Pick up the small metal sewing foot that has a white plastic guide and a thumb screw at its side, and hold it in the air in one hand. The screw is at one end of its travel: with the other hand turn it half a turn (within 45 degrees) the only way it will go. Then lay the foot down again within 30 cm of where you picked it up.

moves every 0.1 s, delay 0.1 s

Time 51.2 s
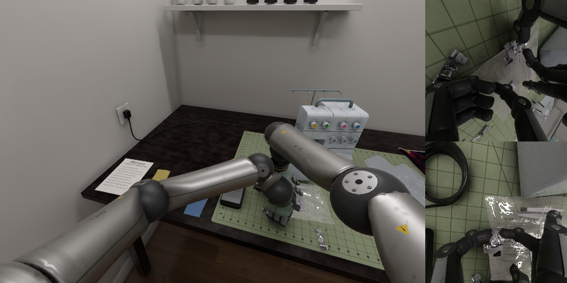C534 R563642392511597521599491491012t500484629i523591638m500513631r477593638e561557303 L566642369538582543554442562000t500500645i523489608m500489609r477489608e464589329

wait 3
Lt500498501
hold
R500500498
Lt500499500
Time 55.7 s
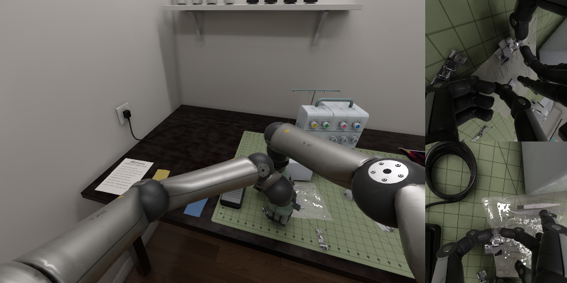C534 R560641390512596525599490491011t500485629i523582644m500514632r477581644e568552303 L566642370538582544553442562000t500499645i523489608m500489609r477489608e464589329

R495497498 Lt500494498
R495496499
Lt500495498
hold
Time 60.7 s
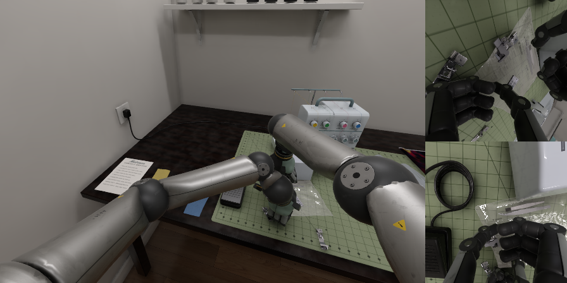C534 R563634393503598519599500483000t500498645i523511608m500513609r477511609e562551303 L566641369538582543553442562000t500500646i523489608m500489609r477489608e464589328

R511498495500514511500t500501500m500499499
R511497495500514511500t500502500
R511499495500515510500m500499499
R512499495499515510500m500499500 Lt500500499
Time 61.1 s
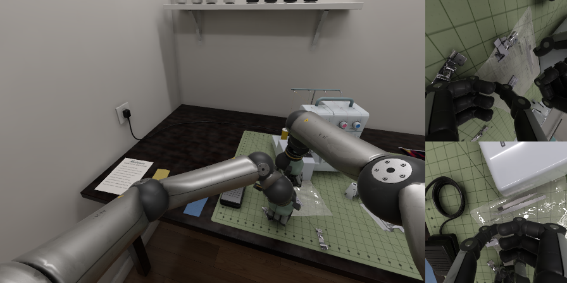C534 R567633393492598520591515462000t500499645i523511608m500512608r477511609e571551302 L566641369538582544553442562000t500500646i523489608m500489609r477489608e464589328

R511500494498514511500
R511501495498514511500
R511503495498515511500
R509504495497515511500
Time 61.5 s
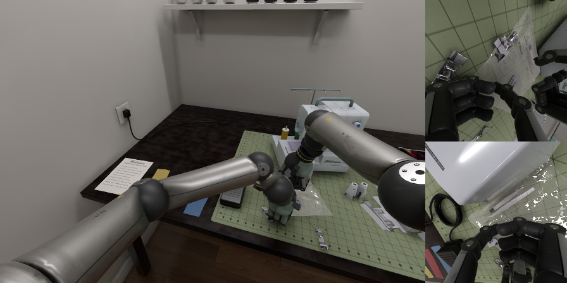C534 R572633392481596521577528443000t500500645i523511608m500511608r477511609e578553301 L566641369538582543553442562000t500500645i523489608m500489609r477489608e464589328

R508505495497514510500
R505506495497513510500
R503507495497511509500 Lt500499500
R501505497497509507500
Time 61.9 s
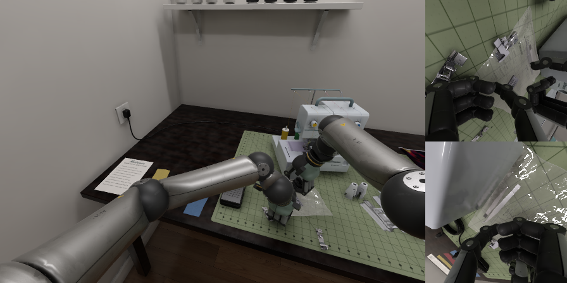C534 R575636391470593521558535426000t500500645i523511608m500511608r477511609e580557300 L566641369538582543553442562000t500500645i523489608m500489609r477489608e464589328

R500503497498506504500
R499502497
hold
R499499497500500500500
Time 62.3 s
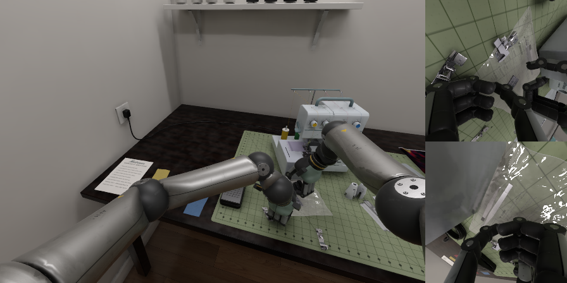C534 R576638391466592521548537420000t500500645i523511608m500511608r477511609e580560301 L566641369538582544553442562000t500500645i523489608m500489609r477489608e464589328

hold
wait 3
Lt500499500
R498498496
hold
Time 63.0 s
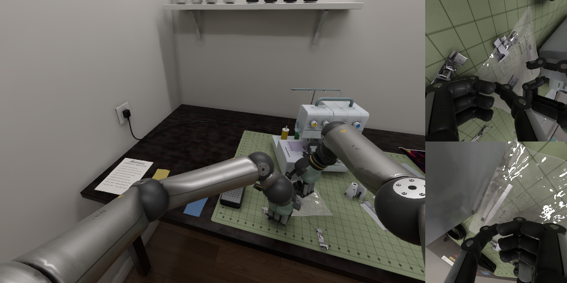C534 R576638391466592521548537420000t500500645i523511608m500511608r477511609e579560301 L566641369538582544553442562000t500500645i523489608m500489609r477489608e464589328

hold
hold
R499502497
R499505497
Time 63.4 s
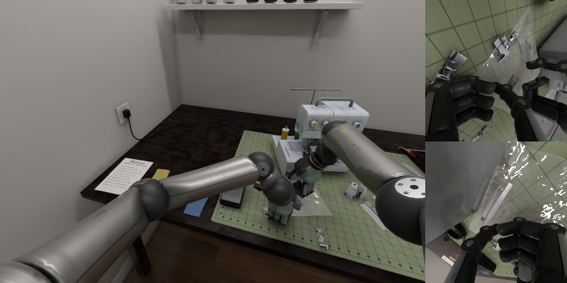C534 R576638391466592521548537420000t500500645i523511608m500511608r477511609e580560301 L566641369538582544553442562000t500500645i523489608m500489609r477489608e464589328

R499505497
R499503496
R500502496
R502500496
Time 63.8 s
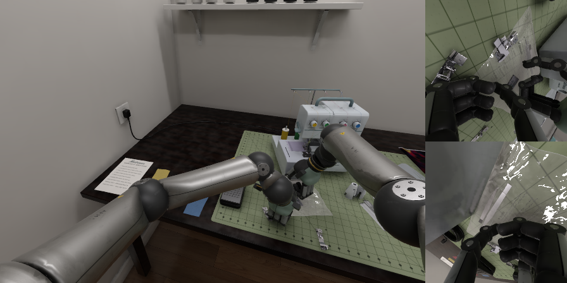C534 R576640391466592521548537420000t500500645i523511608m500511608r477511609e580561300 L566641369538582544553442562000t500500645i523489608m500489609r477489608e464589328

R504500495
R505500494t500500501
R506500493e501503499
R507500493
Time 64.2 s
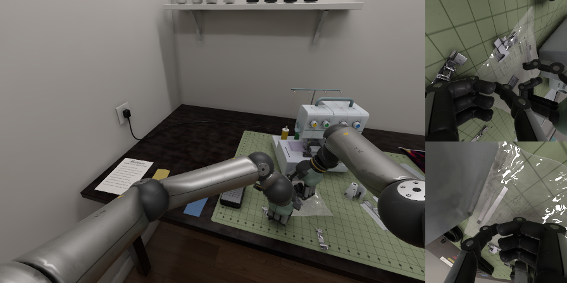C534 R578640390466591521548537421000t500499645i523511608m500511608r477511609e581561300 L566641369538582544553442562000t500500645i523489608m500489609r477489608e464589329

R505501495
R504501495t500502499
hold
hold
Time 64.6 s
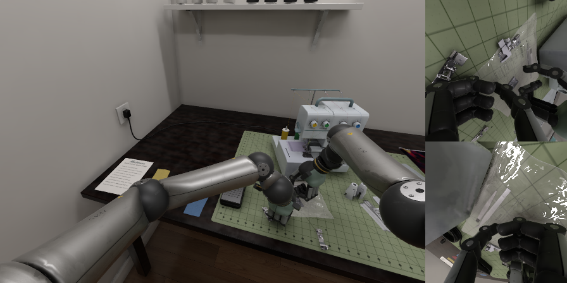C534 R580640389466591521548537421000t500498646i523511608m500511608r477511609e582561300 L566641370538582544553442562000t500500645i523489608m500489609r477489608e464589329

Rt500503498
hold
Rt500504498
R499502496 L500498500
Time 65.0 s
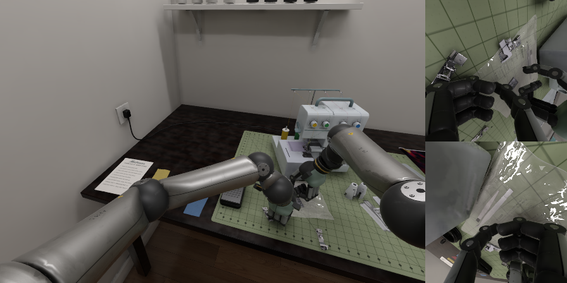C534 R580641389466591521548537421000t500499645i523511608m500511608r477511609e582561300 L566641369538582544553442562000t500500645i523489608m500489609r477489608e464589329

R499504496 L500496500t500498499
R499506496 L500492502500503501500t500499499
R500507496 L499489504499506502500t500500499
Rt500503499 L498489508498509504500t500501500
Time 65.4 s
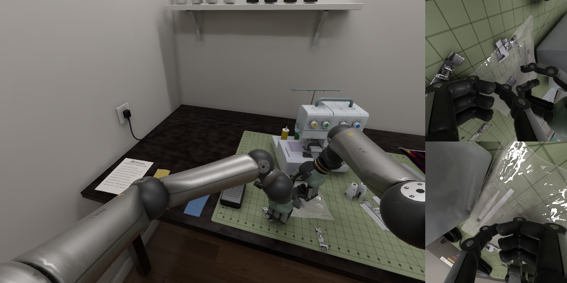C534 R580641390466591522548537421000t500500645i523511608m500511608r477511609e582562300 L566639370539582542556443560000t500499645i523489608m500489609r477489608e464588329

L498489511498511505500
L498490513497513505500
L498492515497514505500
L497494516498514505500
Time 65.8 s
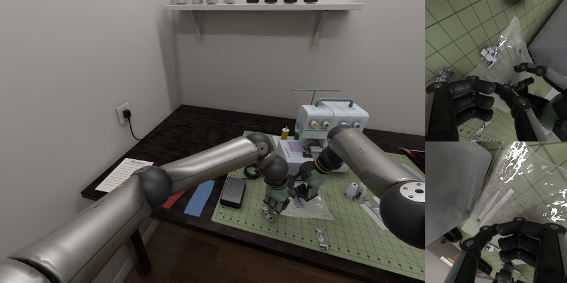C534 R580641390465591522548537421000t500500645i523511608m500511608r477511609e582562300 L565635375539586532569449551000t500500644i523489608m500489609r477489608e466581331

L497496516498514505500
L497497516497514504500
Rt500503500 L498497516497514503500
L498499516498514503500
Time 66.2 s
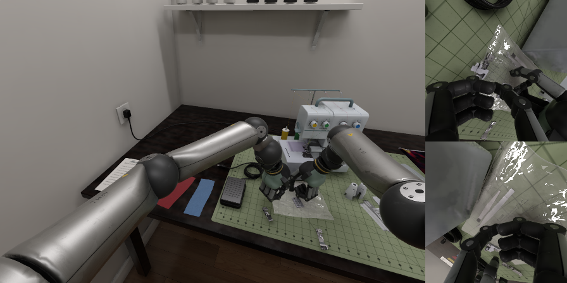C534 R580641390465591522548537421000t500500644i523511608m500511608r477511609e582562300 L564634382539590520582456537000t500500645i523489608m500489609r477489608e471573332

L497500514498513503500
L497501511498511502500
L498502509499508501500
L499502506
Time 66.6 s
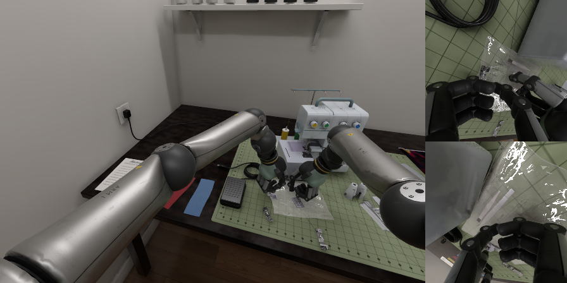C534 R580641390465591522548537421000t500500645i523511608m500511608r477511609e582562300 L562634388539592509589460522000t500500645i523489608m500489609r477489608e481565331

L499502502
hold
L499501499
Rt500502500
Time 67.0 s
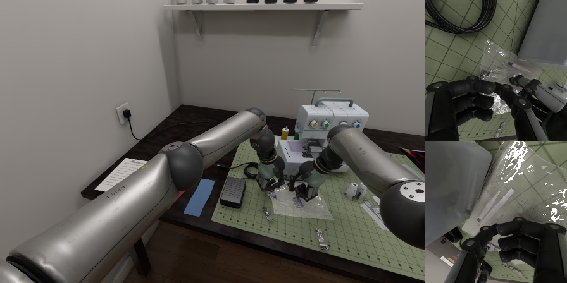C534 R580641390465591522548537421000t500500645i523511608m500511608r477511609e582562300 L562635389539592509589460521000t500500645i523489608m500489609r477489608e485563329

hold
hold
hold
L499500498
L499501498
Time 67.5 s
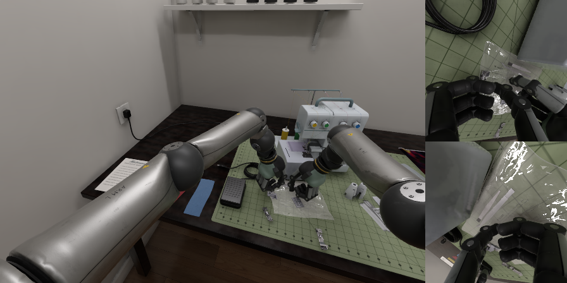C534 R580641390465591522548537421000t500500645i523511608m500511608r477511609e582562300 L562635389539592509589460521000t500500645i523489608m500489609r477489608e485563329

hold
hold
hold
L500503496
L501507495
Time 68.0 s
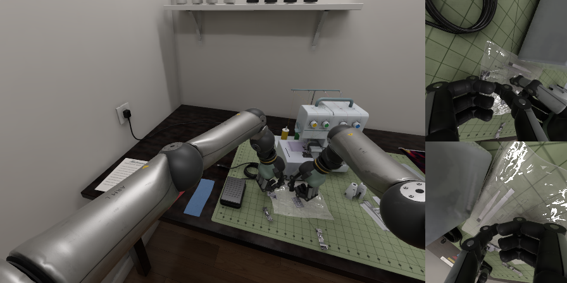C534 R580641390465591522548537421000t500500645i523511608m500511608r477511609e582562300 L562636389539592509589460521000t500500645i523489608m500489609r477489608e485564329

L500509496
L500509498
L499508499
Rt500501500 L499506499
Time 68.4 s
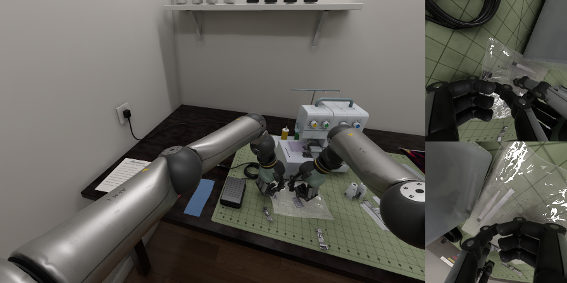C534 R580641390465591522548537421000t500500645i523511608m500511608r477511609e582562300 L563640388539592509589460521000t500500645i523489608m500489609r477489608e485566329

L497504499
L496501498
L495500498
L495500498
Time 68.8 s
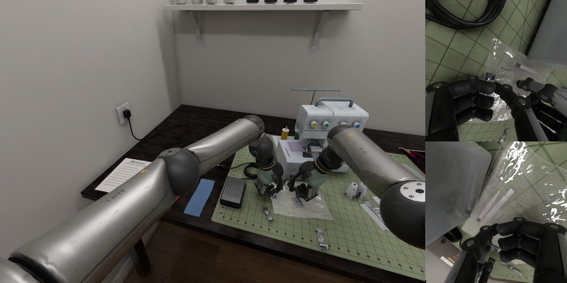C534 R580641390465591522548537421000t500500645i523511608m500511608r477511609e582562300 L562641388539592509589460521000t500500645i523489608m500489609r477489608e483567329

L495500499
L495500499
L494500498
L494500498t500499500
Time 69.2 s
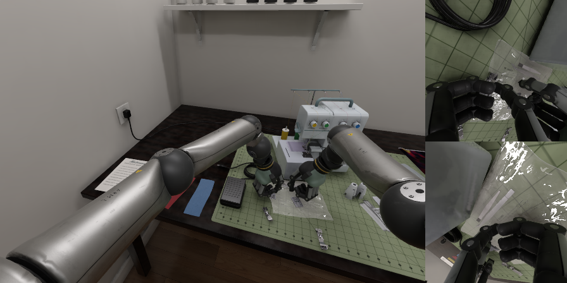C534 R580641390465591522548537421000t500500645i523511608m500511608r477511609e582562300 L560641388539592509589460521000t500501645i523489608m500489609r477489608e480568331

hold
L498500499t500497499
hold
Lt500495498
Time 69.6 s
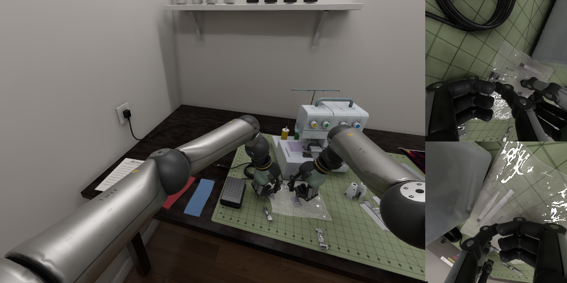C534 R580641390465591522548537421000t500500645i523511608m500511608r477511609e582562300 L559641388539592509589460521000t500503646i523489608m500489609r477489608e478569331

hold
L497501499t500494498
L495501499
L494501499t500494497
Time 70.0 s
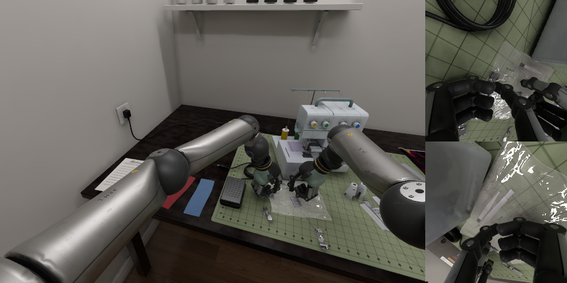C534 R580641390465591522548537421000t500500645i523511608m500511608r477511609e582562300 L558641388539592509589460521000t500502646i523489608m500489609r477489608e477569331

L494501499
Rt500502499 L494502499t500493496
L495502499t500494497
L496502500t500494497
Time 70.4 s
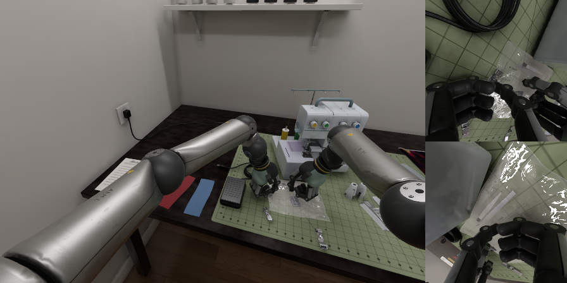C534 R580641390465591522548537421000t500500645i523511608m500511608r477511609e582562300 L557641387539592509589460521000t500501646i523489608m500489609r477489608e475570332

Lt500493497
hold
Lt500493496
Rt500502500
Lt500493496
L495502500
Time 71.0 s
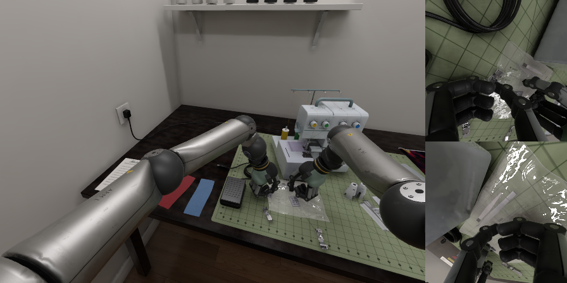C534 R580641390465591522548537421000t500500645i523511608m500511608r477511609e582562300 L557641388539591509589460521000t500501645i523489608m500489609r477489608e474570332

L493502500t500492496
Rt500503500 L493503500
L493503500
L492503500t500491495
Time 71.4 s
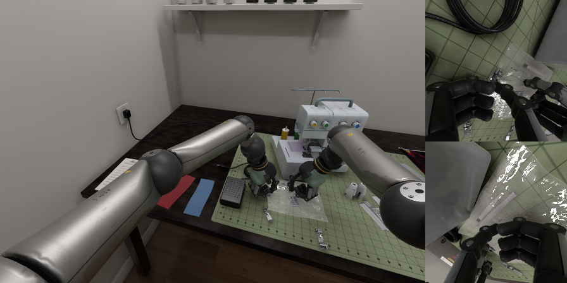C534 R580641390465591522548537421000t500500645i523511608m500511608r477511609e582562301 L556641388540591509589459520000t500502646i523489608m500489609r477489608e473571333

L492503500t500490494
Lt500489494
L494503500t500488493
Lt500487493
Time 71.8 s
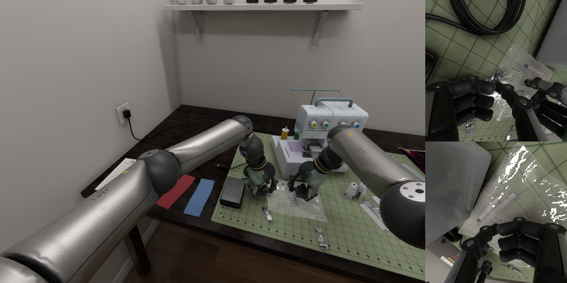C534 R580641390465591522548537421000t500500645i523511608m500511608r477511609e582562301 L555641388540591509589459520000t500504647i523489608m500489609r477489608e471571333

Lt500486492
Lt500485492
L493503500t500485491
L491503500t500484491
L490503500
L489503501t500483490
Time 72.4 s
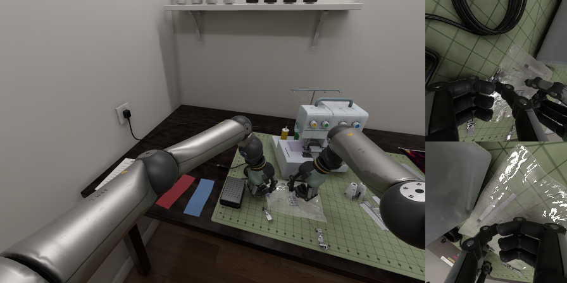C534 R579641390465591522548537421000t500500645i523511608m500511608r477511609e582562301 L554641388540591509589459520000t500504647i523489608m500489609r477489608e470571333

L489504501
L491504500t500484490
Rt500503499
L498503500t500492495
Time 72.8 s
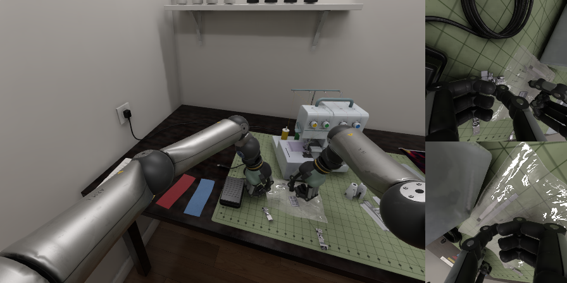C534 R580641390465591522548537421000t500500645i523511608m500511608r477511609e582562301 L551641388539592509589460521000t500490639i523489608m500489609r477489608e468572334

R500507496
Lt500498499
L498502499
Lt500501501
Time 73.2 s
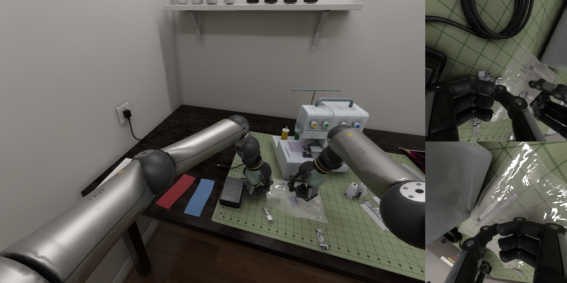C534 R580641390465591522548537421000t500500645i523511608m500511608r477511609e582562301 L551641388539592509589460521000t500488637i523489608m500489609r477489608e468572334

R500505496 Lt500503502
R500502495 Lt500504503
R501502495t500502499 Lt500506504
R503502496 Lt500507506i500499501
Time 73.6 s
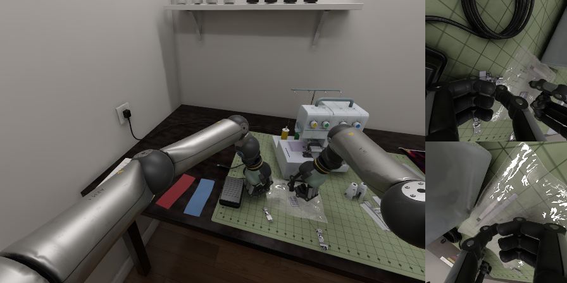C534 R580640389466591522548537421000t500500646i523511608m500511608r477511609e582561300 L551641388539592509589460521000t500489638i523489608m500489609r477489608e468571333

R505502495 L500502499t500509506
R507502495 Lt500508506
R509502495 Lt500509506
R509502495t500504498 Lt500510506
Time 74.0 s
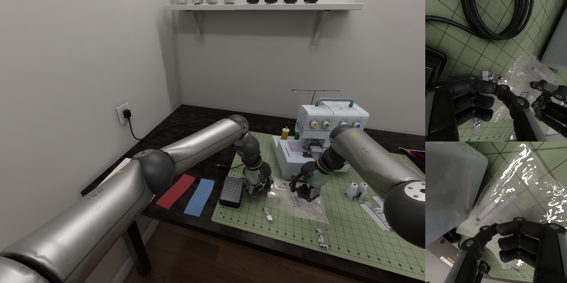C534 R582641389465591521548537421000t500499646i523511608m500511608r477511609e583561300 L551641388539592509589460521000t500495642i523489609m500489609r477489608e468571333

R508502495 Lt500511506
R507502495
R506502496
R504502497
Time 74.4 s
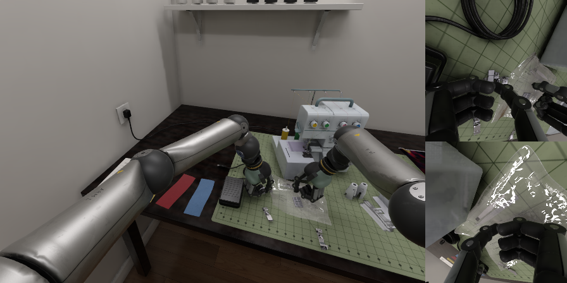C534 R584641388465591521548537421000t500499645i523511608m500511608r477511609e585561300 L551641388539592509589460521000t500502646i523489609m500489609r477489608e468571334

R503502497
Rt500504498 Lt500502501
Li500501499
Rt500505498 Lt500501501
Lt500500501
Lt500499500
R501503497 L500503498
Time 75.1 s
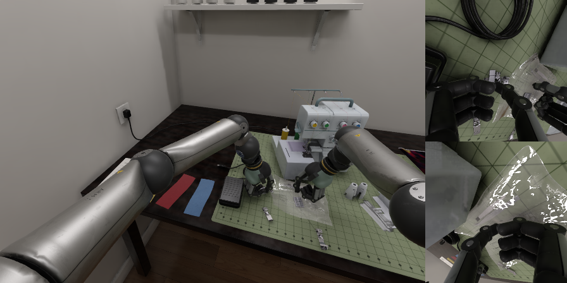C534 R585641388465591521548537421000t500500645i523511608m500511608r477511609e585561300 L551641388539592509589460521000t500503647i523489608m500489609r477489608e468571334

R501505497 L499503497t500498500
L497503496t500498499
R502505496 L495503495t500497499
L493503494
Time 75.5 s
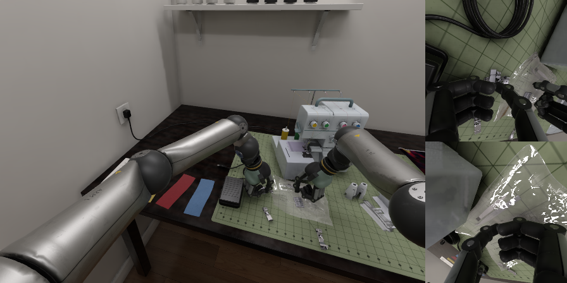C534 R585641389465591522548537421000t500501645i523511608m500511608r477511609e585561300 L550640387539592509589460521000t500504647i523490608m500489609r477489608e467572334

L492503494t500495498i500499501
L493503494
Rt500503498 L494503495t500494497
L495503496
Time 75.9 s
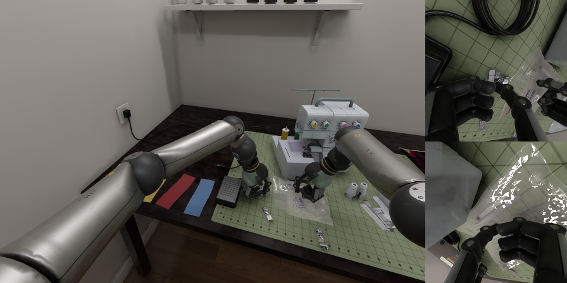C534 R585641389465591522548537421000t500501645i523511608m500511608r477511609e585561300 L548640385539591510589460521000t500502646i523489608m500489609r477489608e462574334

L496503496t500495497
Lt500495498i500499500
Rt500503499
hold
